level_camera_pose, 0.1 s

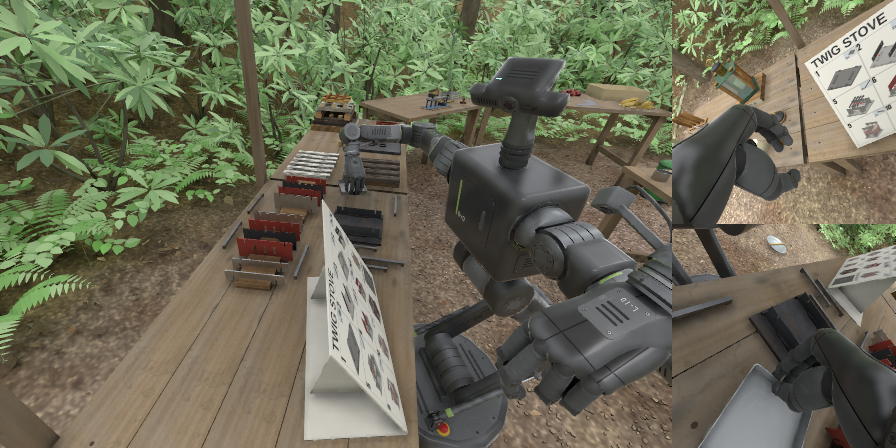R 103 576 1081, -1 100 5, 24 5 -97, 0, tips 16 40 124, 22 52 126, 4 51 125, -12 50 121, -28 49 110. L 228 320 183, 0 100 0, 98 0 18, 30, tips 15 -24 124, 24 -70 125, 6 -70 125, -10 -40 66, -22 -39 60. Base. Camera 644, 2 56 83, 100 -4 0
R526644520499600505524505403000t500500500i500500500m500500500r500500500l500500500 L557580296500600500598500518030t500500500i500500500m500500500r500500500l500500500 B500500500

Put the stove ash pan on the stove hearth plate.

R528640515500600507542506409000t502532483i496479489m501491495r500498499 Lm501500500l501500500
